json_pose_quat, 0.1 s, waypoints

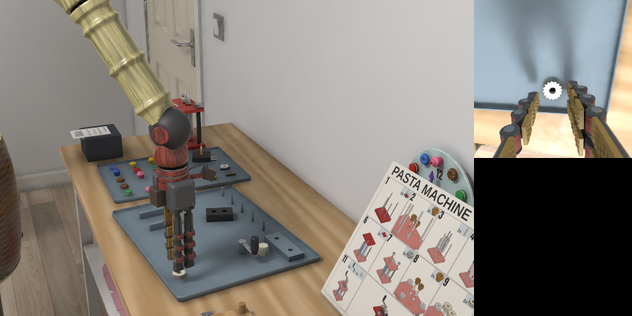R 372 -522 56, 0 0 -100, -3 -100 0, 37. Base. Camera -209 -1566 745, 54 76 -37, 81 -58 -1
{"arm": {"position": [0.372, -0.522, 0.056], "rotation": [0.002, 1.000, -0.014, 0.002], "gripper": 0.037}, "base": [0.000, 0.000, 0.000]}

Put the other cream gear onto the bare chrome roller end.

{"arm": {"position": [0.373, -0.521, 0.048], "rotation": [0.002, 0.999, 0.044, 0.003]}}
